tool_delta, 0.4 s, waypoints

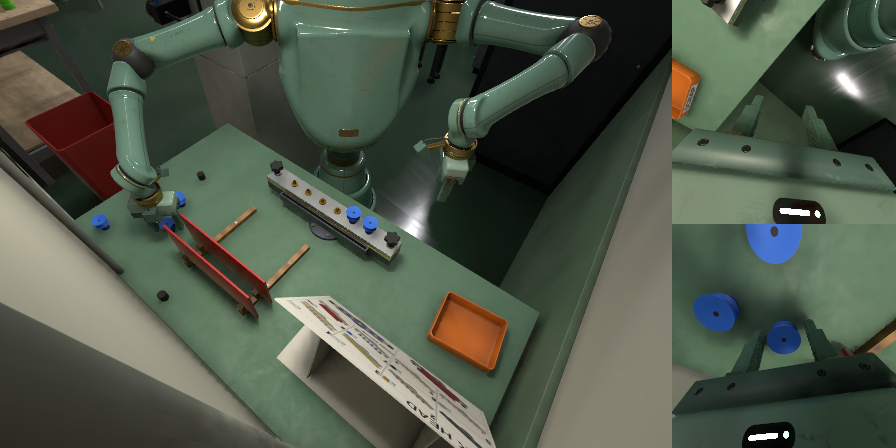R -459 782 546, -1 100 -1, 99 1 12, 56. L 280 625 566, 0 100 0, 13 0 99, 56. Base. Camera 1657, 2 81 58, 100 -2 0

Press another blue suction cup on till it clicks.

R499500500500500501460 L500500500 B500500500
